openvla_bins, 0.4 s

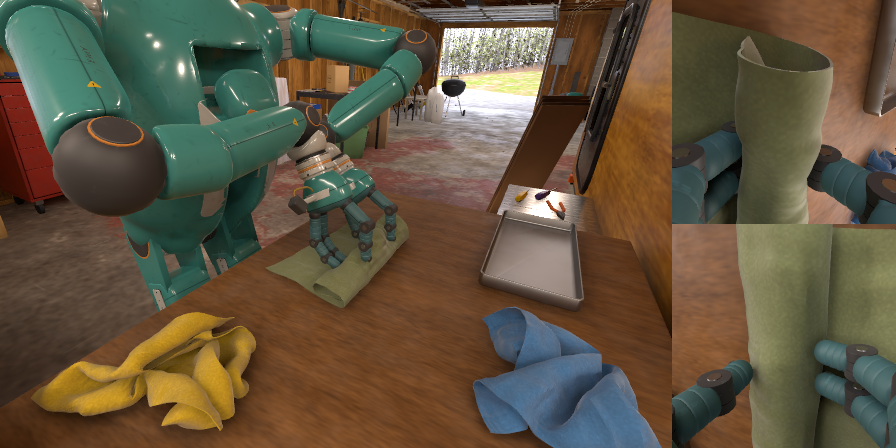R 25 54 613, 37 92 14, -77 22 60, 39, tips 0 -29 145, 12 27 147, -12 28 146. L 98 25 698, 57 82 -3, 63 -47 -62, 3, tips 0 9 143, 12 -9 145, -12 -13 146. Base. Camera 1138, 3 -91 -41

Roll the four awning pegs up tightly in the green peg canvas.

132 132 127 140 120 146 79 128 129 128 128 128 128 128 128 128 128 128 128 128 128 128 0 128 128 128 128 128 128 128 128 128 128 128 128
